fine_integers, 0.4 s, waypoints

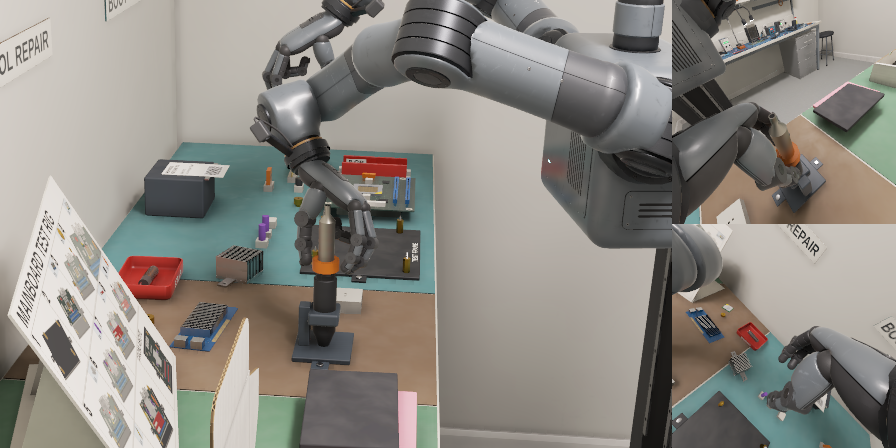R 485 -265 281, -1 0 -100, 100 5 -1, 48, tips 17 15 124, 26 79 124, 6 79 124, -13 40 66. L 468 65 135, 18 33 -93, 90 -44 1, 45, tips 16 -16 124, 26 -77 124, 6 -77 124, -13 -40 66. Base. Camera 600 1472 696, -9 -94 -34, -100 9 3
48515,-26509,28087,-21619,-22722,105,4753,1702,1467,12390,2645,7871,12428,560,7869,12417,-1310,4004,6626,46784,6510,13508,-24633,-15418,-4926,4487,1629,-1596,12355,2632,-7727,12427,560,-7738,12435,-1310,-4001,6605,0,0,0

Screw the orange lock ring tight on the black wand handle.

48455,-26509,28196,-21615,-22722,109,4727,1714,1475,12392,2625,7917,12475,560,7922,12408,-1332,4017,6557,46983,6492,13508,-14775,-23881,-2933,4537,1632,-1606,12357,2669,-7739,12521,560,-7782,12430,-1326,-3988,6609,-12,-1,0
